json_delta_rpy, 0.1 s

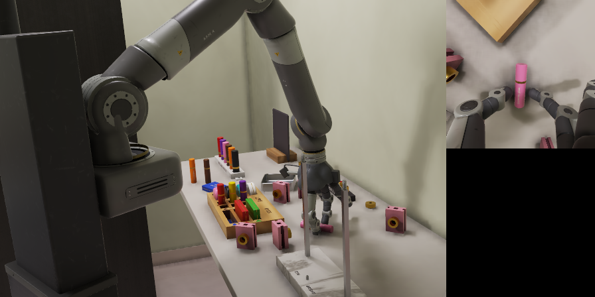R 600 -78 25, 6 -1 -100, 98 21 5, 30, tips 0 -28 176, 30 122 160, 0 26 178, -30 122 159. Base. Camera -485 -940 593, 64 73 -24, 73 -67 -8

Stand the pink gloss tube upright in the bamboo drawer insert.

{"arm": {"position": {"x": -1.1, "y": 3.7, "z": -0.1}, "rotation": {"roll": -1.9, "pitch": -0.3, "yaw": 0.0}}}
